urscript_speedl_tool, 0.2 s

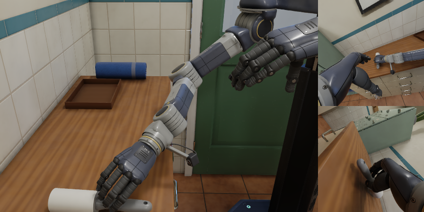R -99 455 460, -61 73 -30, -10 -45 -89, 17, tips 16 32 124, 22 64 125, 4 62 125, -12 59 122, -28 61 110. L 192 187 486, -27 94 20, 96 23 18, 96, tips 15 12 123, 21 -106 124, 4 -106 125, -13 -107 122, -28 -104 102. Camera 487, 0 44 90, 100 0 0

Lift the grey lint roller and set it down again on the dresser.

speedl(in_tool([0.005, -0.004, 0.007, 0.00, 0.00, 0.00]), a=5) # right
rq_move(252) # right
set_thumb([0.000, 0.000, 0.000]) # right
set_index([0.000, 0.000, 0.000]) # right
set_middle([0.000, 0.000, 0.000]) # right
set_ring([0.000, 0.000, 0.000]) # right
set_little([0.000, 0.000, 0.000]) # right
speedl(in_tool([0.000, 0.000, 0.000, 0.00, 0.00, 0.00]), a=5) # left
rq_move(0) # left
set_thumb([0.000, 0.000, 0.000]) # left
set_index([0.000, 0.000, 0.000]) # left
set_middle([0.000, 0.000, 0.000]) # left
set_ring([0.000, 0.000, 0.000]) # left
set_little([0.000, 0.000, 0.000]) # left
